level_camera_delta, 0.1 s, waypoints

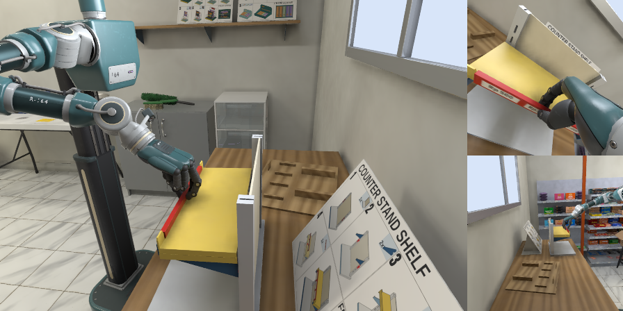R -120 328 552, 13 99 -1, 97 -13 -20, 3, tips 15 38 124, 22 55 126, 9 56 124, -10 43 56, -22 42 51. Base. Camera 541, -1 40 92, 100 3 0

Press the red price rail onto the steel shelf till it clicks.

R498513500500500502497t505536480i497481490m496484492r500500500l500500500 B500500500
